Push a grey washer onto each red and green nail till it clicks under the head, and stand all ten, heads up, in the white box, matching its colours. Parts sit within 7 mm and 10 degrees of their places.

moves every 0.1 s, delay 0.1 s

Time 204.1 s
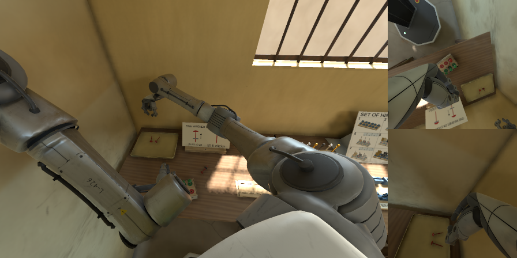C543 R437626414492598483410500544004t517536622i519566623m507547580r489543571e528588353 L473613321478523595496403523000t517456634i525446636m506447635r489456571e423519291 E466543

R500489498e495486499 L500489498t500494498i499504498m500501499r500500497e498490501
Lt500501500i500502500m500499501r500500497
Lr500500497
Lt500500499i500502499r500499497
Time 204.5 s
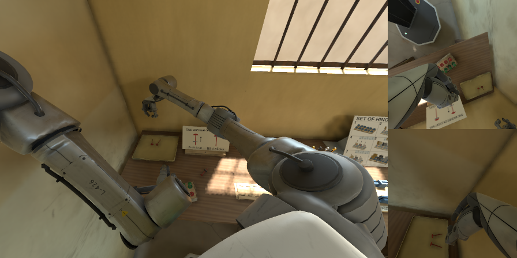C543 R437628414492598483410500544004t517536622i519566623m507547580r489543571e528588353 L473614321478523595496403523000t518454634i526445636m507447634r489456567e424520292 E466543

hold
R500497498 Lr500499500
Rt500498500i500502500 L499498499
Rt499495500i499505500 L497497502499497498500t499505501i500495501m500493501r500500502
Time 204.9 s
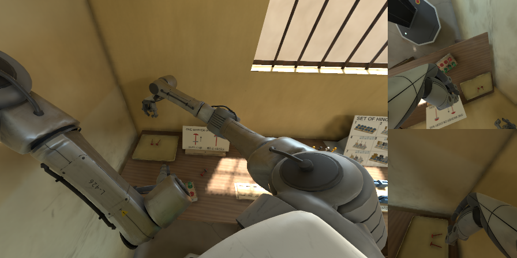C543 R437627414492598483410500544004t517536622i519566623m507547580r489543571e528588353 L473614320478523595496403523000t518456633i526445635m507448635r489455564e424520292 E466543

Rt499492500i499508500 L494496507497493496500t497518502i501482502m501483501r500501504
Rt498489500i498510500 L488494515493487493500t495527501i500475501m501472502r500501506
Rt498488500i498511500 L482491522490482491500t496524500i500478500m500473500r500501505
Rt498488502i499511502 L479490526489479489500t498514499i499484498
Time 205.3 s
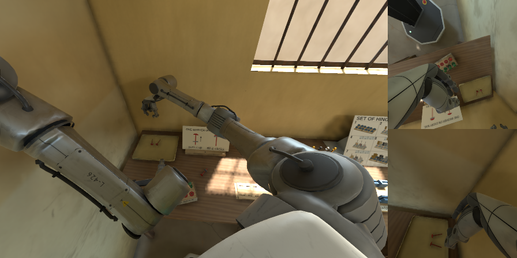C543 R437627415492598483410500544016t516528622i518574623m507547580r489543571e528588353 L470613324470530591488405527023t515471635i527430637m507432636r489456568e419518290 E466543

Rt498489505i499511505 L478489527489478488500i499491499
Rt498492506i500509507 L478490527489478488500
R501498497t499494504 L478491528489478488500m500499500
R503501491501496500500 L478493528489477488500
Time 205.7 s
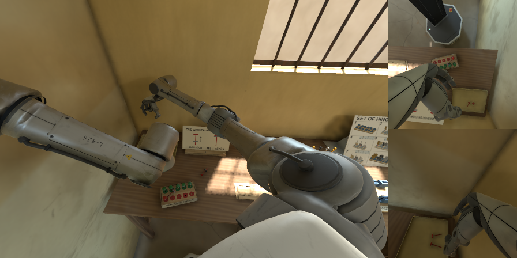C543 R437627414492598483410500544037t513515627i516588628m507547580r489543571e528588353 L460610335451550571463414535054t513484634i526414636m507414635r489456571e411514285 E466543

R506505483502492500500t500499500 L477493528488477488500
R512512470503486500500 L477495528488478488500
R517517457504479500500t500500501 L477496528489478488500
R520520450505475499500 L477497527489478489500
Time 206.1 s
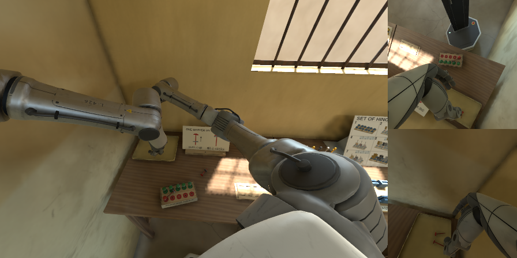C543 R440630408494599485406499533040t513513628i516590631m507547580r489543571e534592352 L450609347443570543437429532055t513485634i525414636m507414635r489456571e406516284 E466543

R521520448505474499500 L477497525490479489500
R521521447505474500500 L482498519492484491500
R520522446505473500500 L487499512495489495500
R521522446505473499500 L494499505498494498500
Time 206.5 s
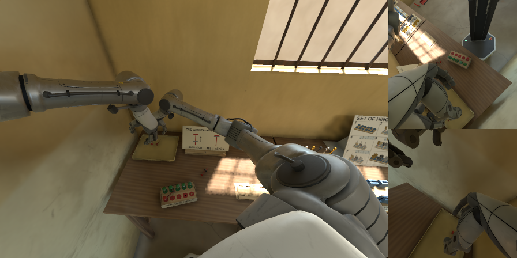C543 R449639387498600493400498497040t513512630i516590631m507547580r489543571e548601347 L441609357447583514419445521055t513485634i525414636m507414635r489456571e406526286 E466543

R521521447505474499500
R522521447505474499500
R522522447505473499500
R521523448505473499500
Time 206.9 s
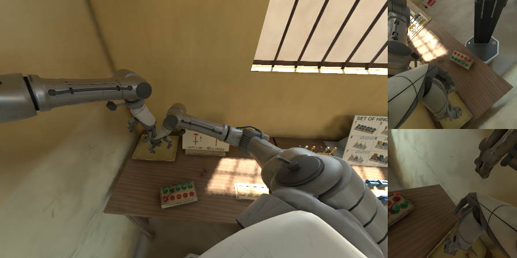C543 R457647369500600501407500464040t513512630i516590631m507547580r489543571e559606342 L440609358448585509417447517055t513485634i525414636m507414635r489456571e406527287 E466543

R521523448505474499500
R521521449504475499500
R520520451504476499500
R515518462504481499500
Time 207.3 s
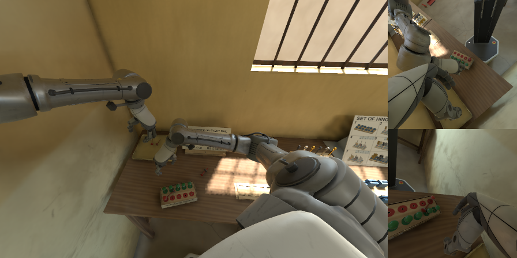C543 R467658345498599510430506429040t513512630i516590631m507547580r489543571e567609338 L439609358448585510417447517055t513485634i525414636m507414635r489456571e406527287 E466543

R510515475502487499500
R505511487
R501506495500498500500
hold
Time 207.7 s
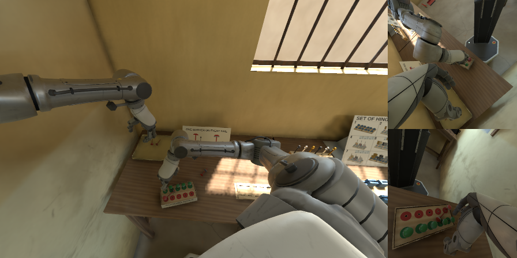C543 R472665334497599513445510417040t513512630i516590631m507547580r489543571e569611336 L439609359448585510417447517055t513485634i525414636m507414635r489456571e406528288 E466543

R500500499
hold
hold
R500503498
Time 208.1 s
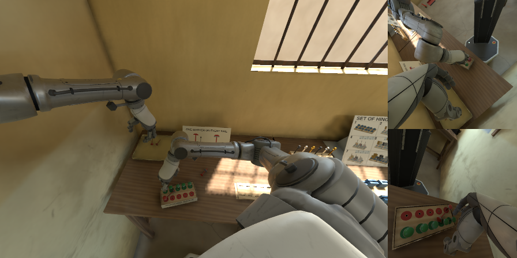C543 R472666334497599513446509417040t513512630i516590631m507547580r489543571e570611335 L439609358448585510417447517055t513485634i525414636m507414635r489456571e406527288 E466543

R501507498500500499500
R502513498
R502518498
R501519498
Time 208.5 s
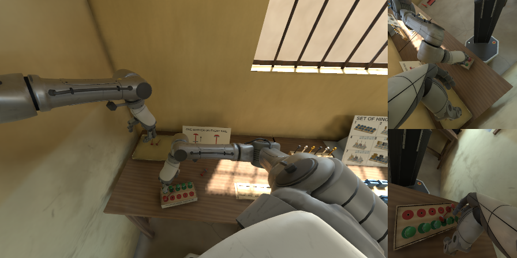C543 R472669334497599513446510416040t513512630i516590631m507547580r489543571e569612335 L439609359448585510417447517055t513485634i525414636m507414635r489456571e406527288 E466543

R500516499
R500511499
R500506498
R501502498
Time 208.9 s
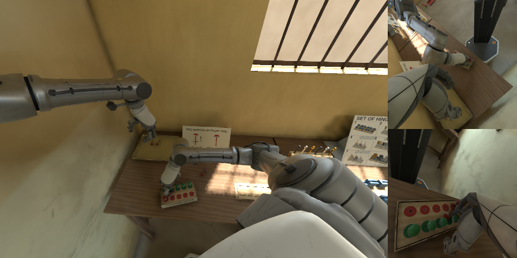C543 R472677334498599513446510417040t513512630i516590631m507547580r489543571e569614333 L439609359448585510417447517055t513485634i525414636m507414635r489456571e406527287 E466543

R502500498
R503499497
R504499496
R504499496
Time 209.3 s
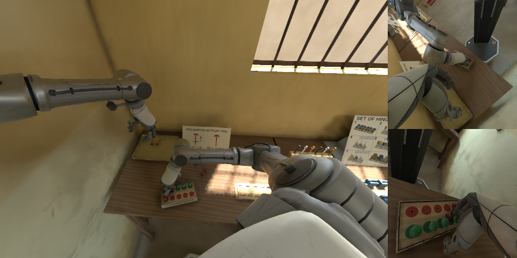C543 R473677334497599513446510417040t513512630i516590631m507547580r489543571e570615332 L439609359448585510417447517055t513485634i525414636m507414635r489456571e406527288 E466543

R504499496
R504499496
R503499496
R502499497
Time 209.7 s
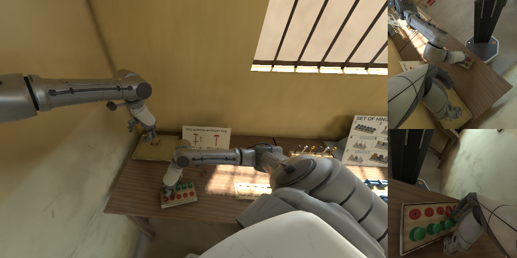C543 R475677332497599513446510417040t513512630i516590631m507547580r489543571e572615331 L439609359448585510417447517055t513485634i525414636m507414635r489456571e406527288 E466543

R502499498
hold
R500497499
R499490499
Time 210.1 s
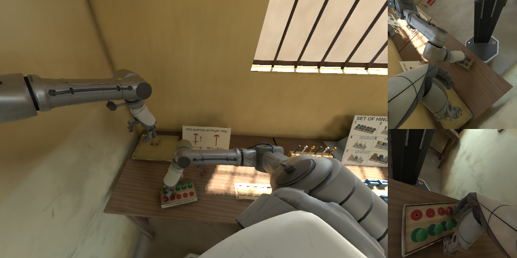C543 R476677332497599513446510417040t513512630i516590631m507547580r489543571e572615331 L439609359448585510417447517055t513485634i525414636m507414635r489456571e406527288 E466543

R499484500
R500478499
R500477498500501500500
R500482496499506500500
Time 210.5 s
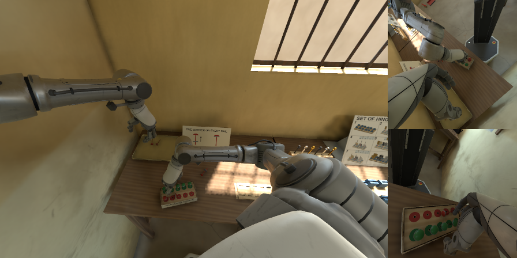C543 R476671332497599514446510417040t513512630i516590631m507547580r489543571e573612333 L439609359448585510417447517055t513485634i525414636m507414635r489456571e406527288 E466543

R500489495498511500500
R501494493497515500500
R501497491497517501500e509512484
R501500490496519501500
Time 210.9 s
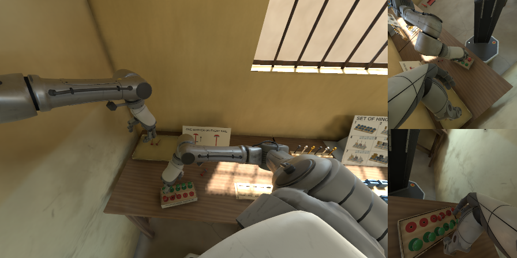C543 R476666330499599511432507427040t513512630i516590631m507547580r489543571e576612332 L439609358448585510417447517055t513485634i525414636m507414635r489456571e406527287 E466543

R501500490496519501500
R500499491497519500500
R500499491497519500500
R501500491497519501500
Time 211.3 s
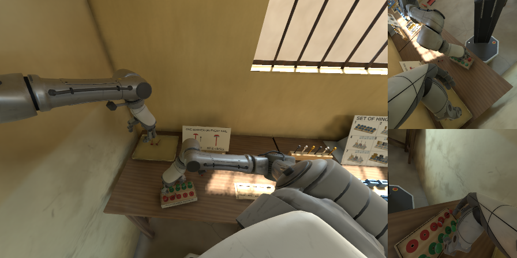C543 R476666327501600505414503449040t513512630i516590631m507547580r489543571e581618323 L439609359448585510417447517055t513485634i525414636m507414635r489456571e406527288 E466543

R501499491497518501500
R501499493497514501500
R501499495498509500500
R500500497500504500500
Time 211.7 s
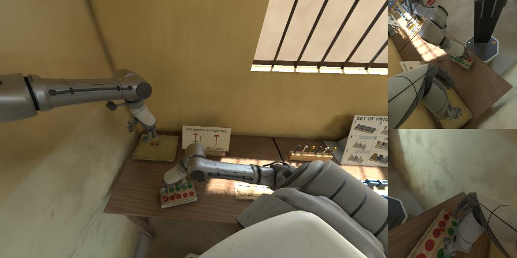C543 R477666324500600500405500470040t513512630i516590631m507547580r489543571e584623315 L439609359448585510417447517055t513485634i525414636m507414635r489456571e406528288 E466543

hold
R500500498500500500500
R500499498
hold
Rt500497501i500503502m500500504
Rt498491504i503511505m499503523
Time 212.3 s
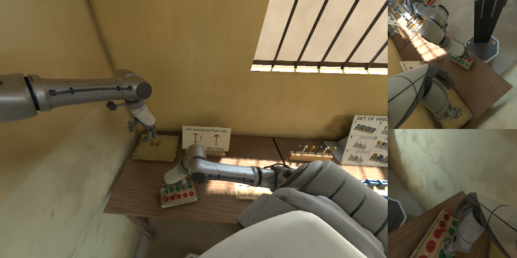C543 R477666323500600500404500472040t513512630i516590631m507547580r489543571e584624313 L439609359448585510417447517055t513485634i525414636m507414635r489456571e406528288 E466543

Rt497484504i505516505m498526545
Rt497481502i507514503m499550548
Ri507511499m501560531
Rt499493499m502538510
